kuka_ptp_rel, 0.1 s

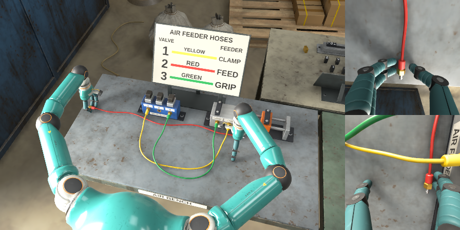R joints 106 67 -68 82 93 -92 36, 597 -264 19, 1 1 -100, 100 5 1, 126, tips 0 -76 145, 12 74 147, -12 74 146. L joints 105 74 -73 52 96 -91 5, 619 479 17, 0 0 -100, -100 -5 0, 26, tips 0 22 146, 12 -21 147, -12 -21 147. Torso joints 368. Base. Camera -278 -295 1246, 60 23 -77, 31 -95 -4

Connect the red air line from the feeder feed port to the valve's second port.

R: GRIP(114.1)
R: SET_thumb({thumb_x 0.0, thumb_y 6.5, thumb_z 0.0})
R: SET_index({index_x 0.0, index_y -6.0, index_z 0.0})
R: SET_middle({middle_x 0.0, middle_y -6.5, middle_z 0.0})
